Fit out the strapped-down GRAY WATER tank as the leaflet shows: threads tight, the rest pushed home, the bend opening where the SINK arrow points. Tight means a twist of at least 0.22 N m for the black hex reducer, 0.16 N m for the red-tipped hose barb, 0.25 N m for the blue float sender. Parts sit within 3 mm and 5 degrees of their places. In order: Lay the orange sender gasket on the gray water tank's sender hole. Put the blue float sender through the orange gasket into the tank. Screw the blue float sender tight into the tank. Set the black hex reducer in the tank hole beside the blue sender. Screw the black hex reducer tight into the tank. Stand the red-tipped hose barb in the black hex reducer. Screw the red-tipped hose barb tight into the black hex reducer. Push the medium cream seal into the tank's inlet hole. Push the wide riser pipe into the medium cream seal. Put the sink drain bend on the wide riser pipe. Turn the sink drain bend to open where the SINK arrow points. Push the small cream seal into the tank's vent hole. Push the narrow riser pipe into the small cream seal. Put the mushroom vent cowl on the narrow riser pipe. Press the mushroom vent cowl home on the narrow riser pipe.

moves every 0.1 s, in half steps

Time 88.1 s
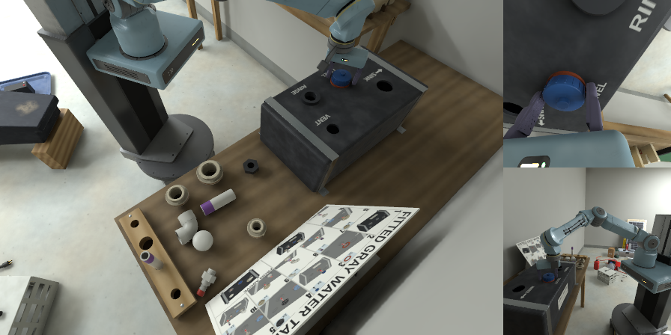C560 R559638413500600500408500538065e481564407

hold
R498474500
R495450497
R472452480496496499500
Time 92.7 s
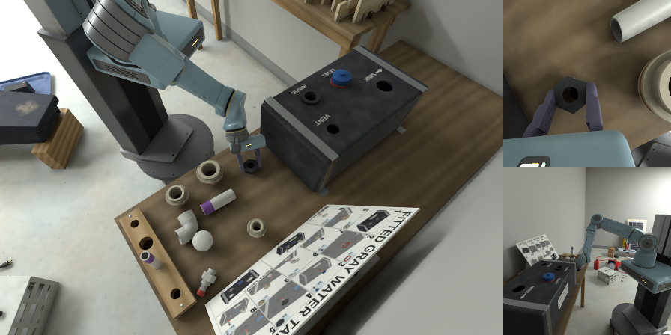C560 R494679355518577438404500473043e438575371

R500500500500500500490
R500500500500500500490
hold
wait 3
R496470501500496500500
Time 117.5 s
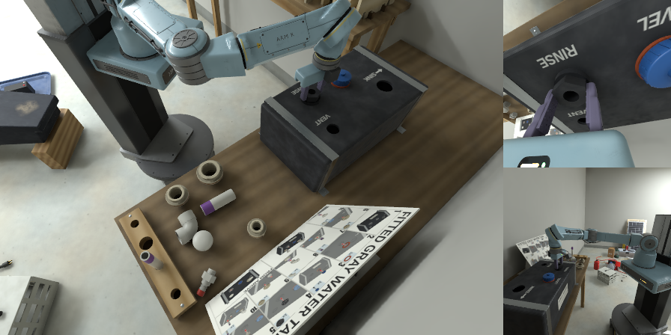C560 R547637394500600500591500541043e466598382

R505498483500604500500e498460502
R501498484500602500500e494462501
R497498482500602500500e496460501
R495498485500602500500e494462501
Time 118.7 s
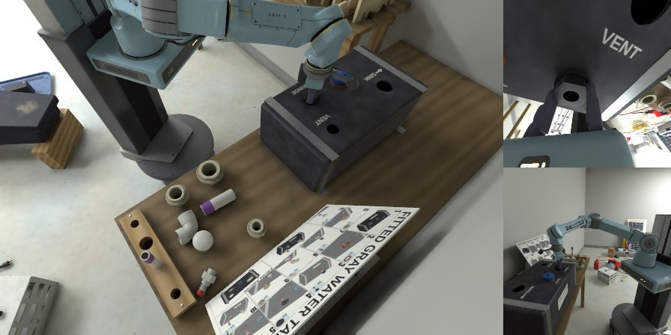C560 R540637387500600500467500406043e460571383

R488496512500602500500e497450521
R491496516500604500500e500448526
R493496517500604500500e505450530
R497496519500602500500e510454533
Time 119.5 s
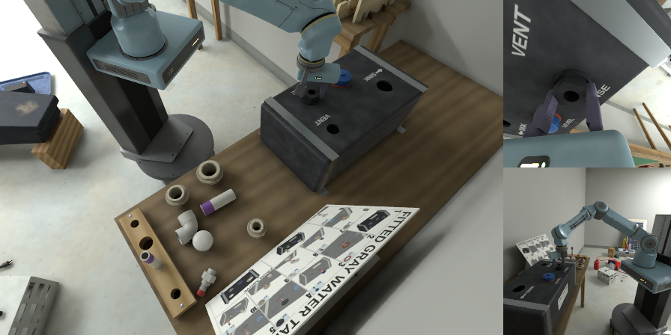C560 R537637393500600500401500512043e461554394

R503496506500516500500
hold
hold
R505496503502506498511
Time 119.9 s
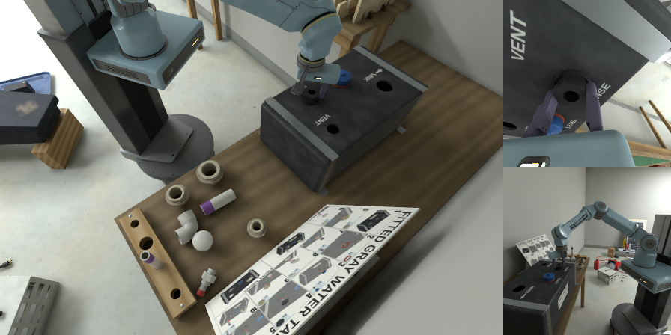C560 R537637393499600500402499519043e461554393

hold
hold
hold
R503496504
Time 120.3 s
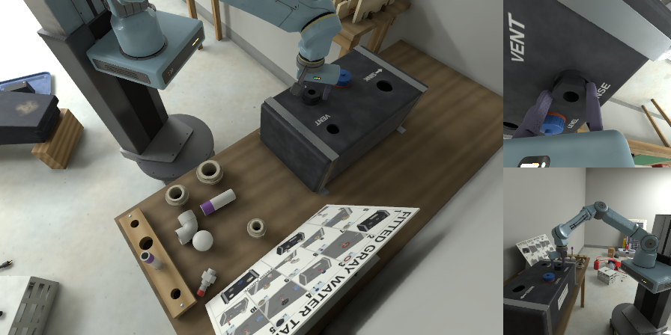C560 R536637393500600500402500522054e461554393

R498496502
R494498501500500500500
R492500501
hold
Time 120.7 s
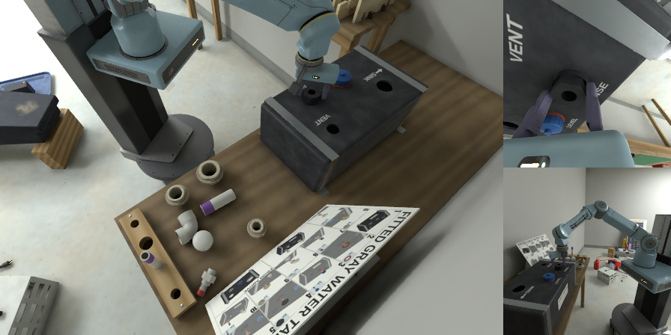C560 R536637393500600500402500522054e461553393

hold
hold
R500474500
R497452494500500498476
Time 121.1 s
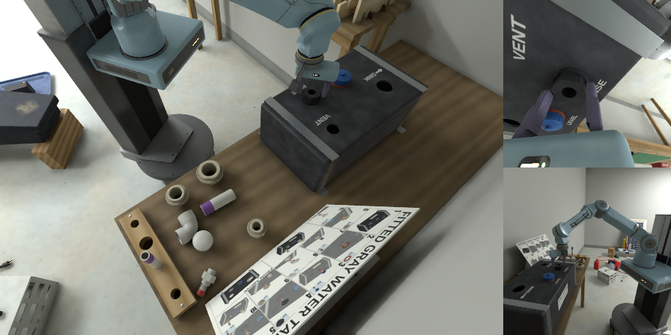C560 R535635393500600500402500522054e460552394

R480452467497502496500
R463470437497504494500e450482478
R449490417497506492500e439492466
R447508414496506490500e439500464
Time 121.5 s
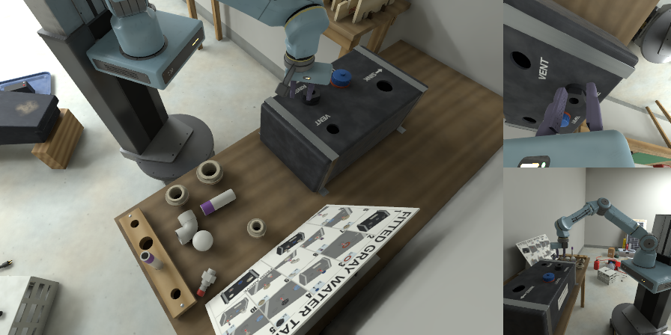C560 R527628379505600497403505525030e450548390

R447520414494506491500e443506463
R449524413494506491500e445512465
R449526413496506489500e446514467
R449528413496508489500e446518467
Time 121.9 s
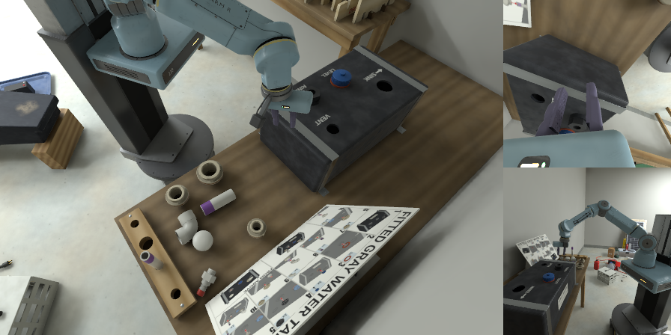C560 R516633360513599494405514529030e438550383

R447530414494508489500e445524465
R449530413494508489500
R451530417496508487500
R449532413496508487500
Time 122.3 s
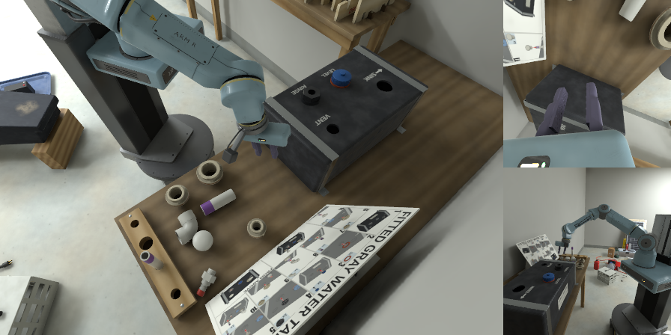C560 R505640341521597489409524535030e426555376

R447534414496508487500
R449532415494508487500e446544471
R449532417494506487500
R449532417496506489500
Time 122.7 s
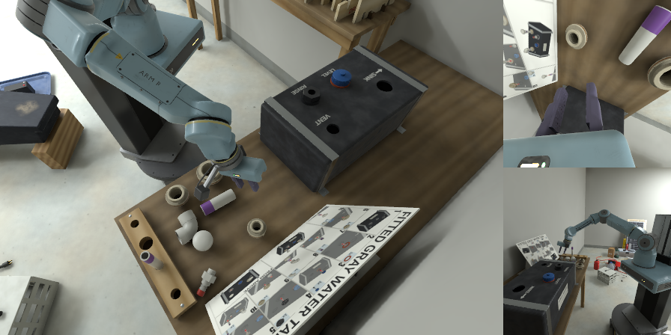C560 R494647323530594484414534538030e415565369

R447534416496508489500
R449534417496508487500
R449534417498506488500
R448534420498506488500
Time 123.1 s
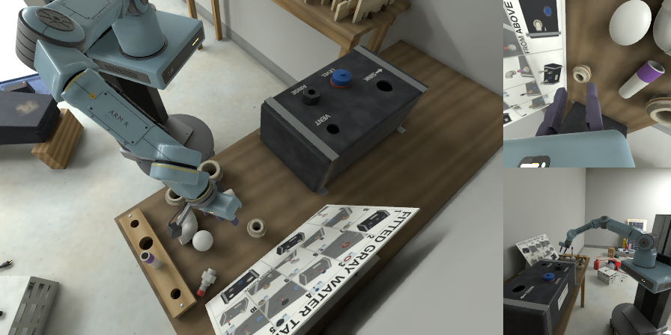C560 R483655304537591481419542542030e406578364

R445536418496506490500
R448536422496506490500
R454542431499504492500
R460542446499504494500
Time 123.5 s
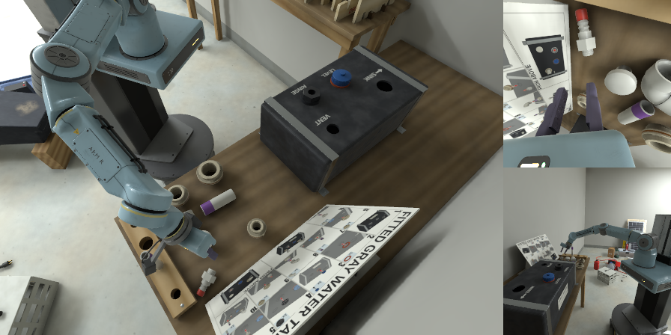C560 R472663288543588478424548544030e402594362

R475536470497502496500
R490526490
R498514498
R500508500
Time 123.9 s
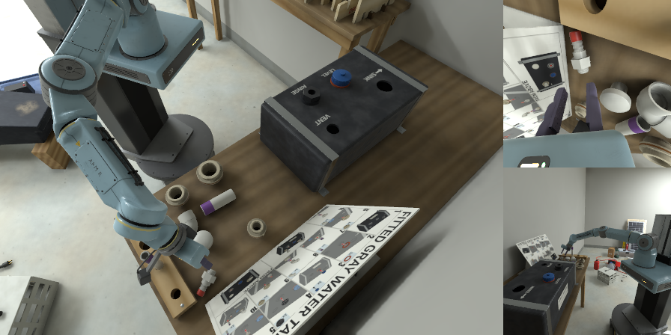C560 R470668285544587477425549544030e402601361

hold
hold
R500500500
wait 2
R511520496500504500500
R521538490500506498500
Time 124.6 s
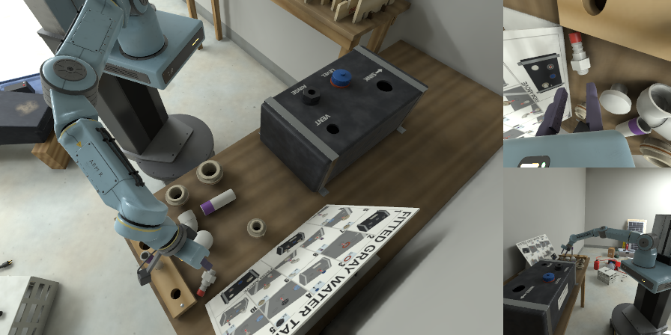C560 R471670285543587476426549545030e404602361

R523548492500504498500
R513544492500504500500
R513534494500502500500
R511522494
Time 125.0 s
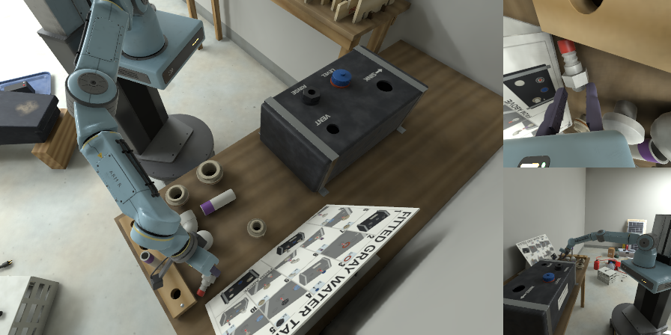C560 R475679283543587476427550547030e411610362

R506510497
hold
hold
R500500500500500500469
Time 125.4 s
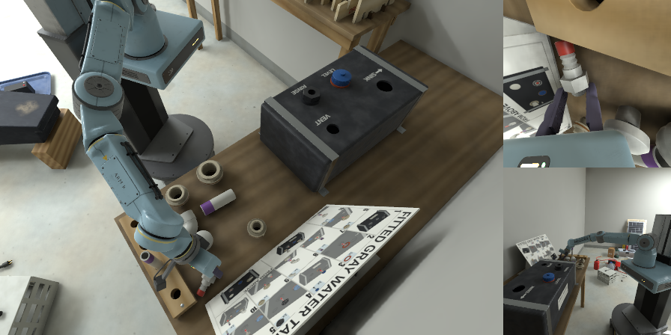C560 R475680282544587475427550547030e412612362

hold
hold
hold
hold
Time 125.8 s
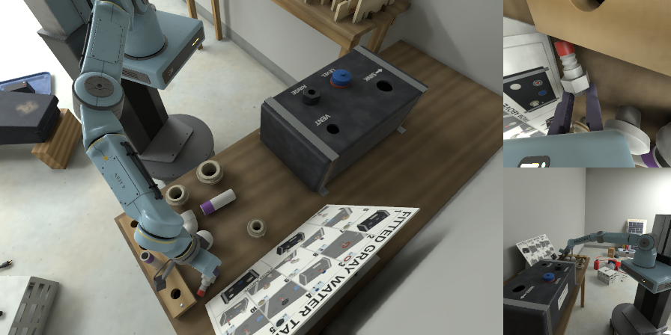C560 R475680282544587475427550547019e412612362

hold
hold
hold
R505470503493488505500
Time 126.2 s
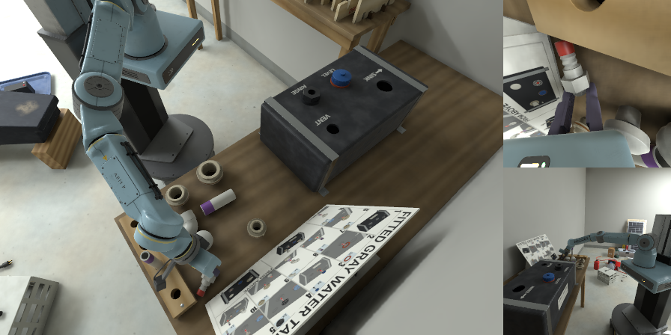C560 R476680283543587475426550546019e412612362

R510438510486472511500
R522416523473452519500e475430498
R535416537464434526500e478424502
R545416547459422533500e490424504
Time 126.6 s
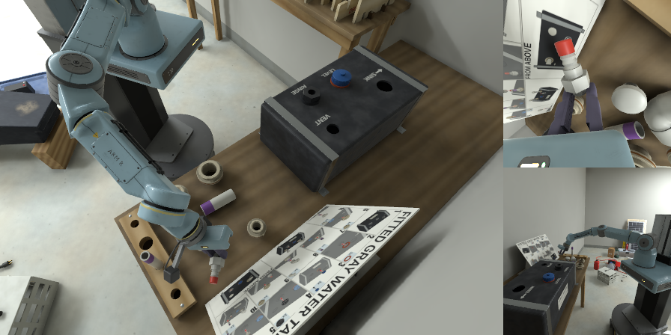C560 R481662289540587472409542501019e408598361

R547424551459416535500
R550432552460414537500
R550436554460414537500
R550442554462414539500
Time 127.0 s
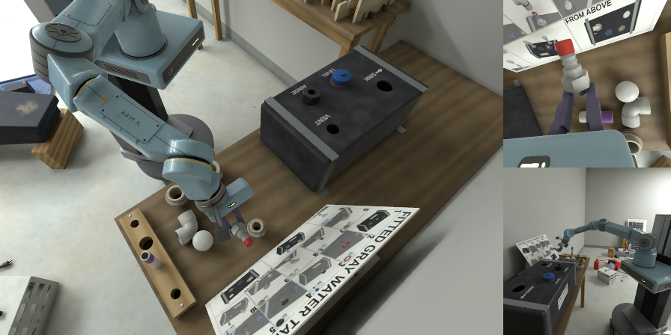C560 R492647301534588468424506435019e409584363

R548448553464414541500
R547456551466416540500e524472508
R550456552466414540500e526476508
R550460552469416542500e532474511
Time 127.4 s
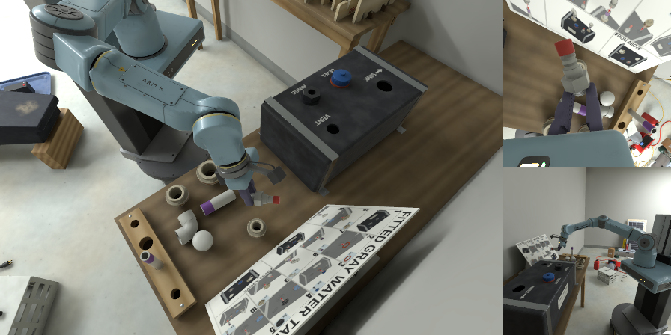C560 R502637312529589465482469407019e414577365

R550464554469414544500e536478510
R550466554471414544500e538484510
R550468554473416545500e543482513
R553472558474414547500e547484514
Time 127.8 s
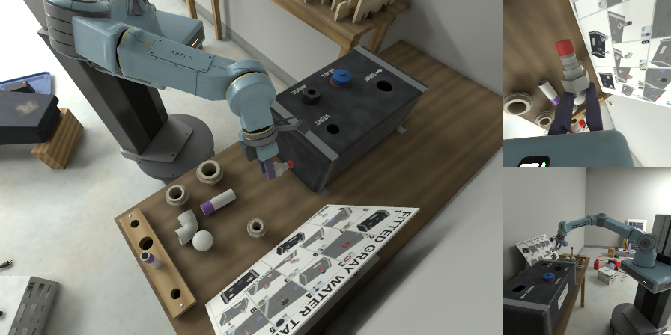C560 R513630325522590462553456428019e422572368

R552476556476414547500e549490514
R552478556476414547500e549494514
R555482558478414548500e556494517
R555486560480416548500e560498518
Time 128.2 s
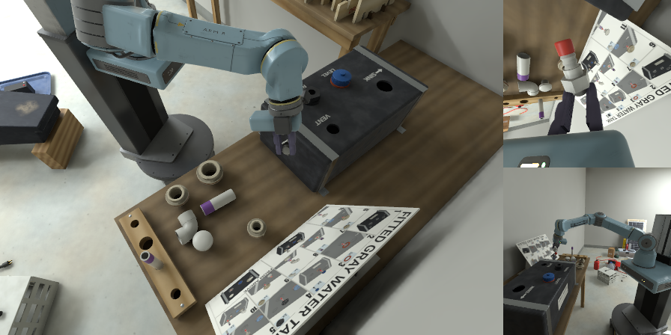C560 R524626337516589458596476486019e433570371

R557488561482414550500e563502522
R558492563483416552500e565504525
R560496565484416551500e570510527
R563500568486416551500e572518528
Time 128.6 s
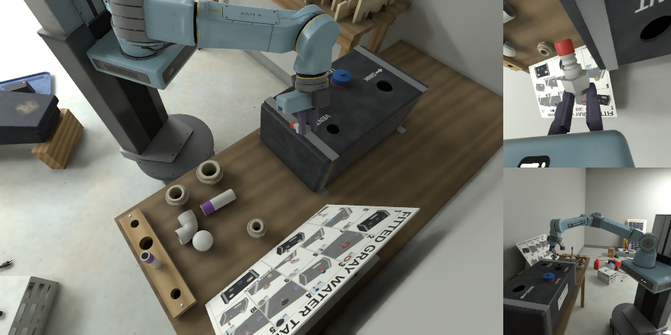C560 R537624352510589455586515548019e448571376

R563506568487416553500
R570512575489414555500
R570518575491420552500
R567524574492424548500e581538549
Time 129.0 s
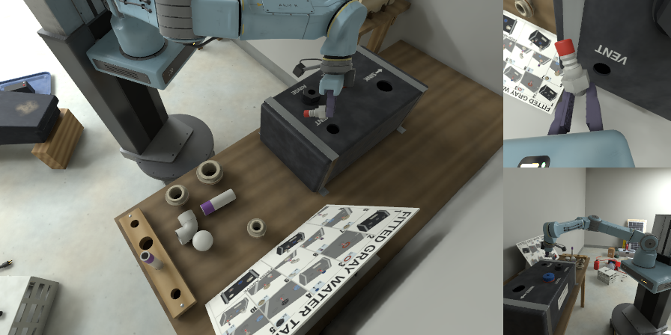C560 R552627368504588452530545584019e466576385

R563528568495436541500e571542549
R547522551496462525500
R532514533497484509500
R517508515
